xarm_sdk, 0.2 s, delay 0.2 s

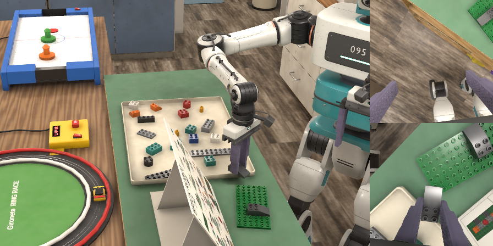R 459 -195 67, 0 0 -100, 100 -8 0, 30. L 414 151 253, 0 0 -100, 0 -100 0, 128. Base. Camera 1664 483 1042, -69 -51 -51, -60 80 2
right.set_servo_cartesian([458.9, -195.2, 67.0, -179.9, -0.1, 85.7])
right.set_gripper_position(202)
left.set_servo_cartesian([413.9, 151.3, 252.7, -180.0, 0.0, 0.1])
left.set_gripper_position(850)
base.move(0.0, 0.0, 0.0)

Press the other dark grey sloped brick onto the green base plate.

right.set_servo_cartesian([474.5, -150.8, 65.0, -180.3, 0.0, 102.7])
right.set_gripper_position(135)
left.set_servo_cartesian([413.8, 151.3, 252.8, -180.0, 0.0, 0.1])
